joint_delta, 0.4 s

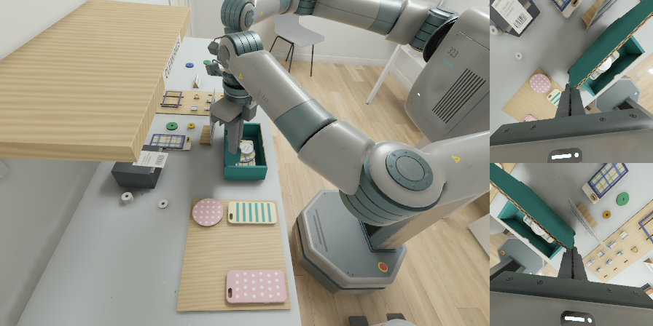R joints 94 25 -93 79 -86 90 17, 700 -143 957, 0 0 -100, 60 -80 0, 2. L joints 85 19 -76 78 82 -100 21, 698 90 959, 0 0 -100, -60 -80 0, 2. Torso joints 675. Base. Camera 718 538 1410, -8 -65 -75, -100 3 8

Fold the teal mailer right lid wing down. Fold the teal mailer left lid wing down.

R501494498508503498719498 L497491504506497494718499 B500500500
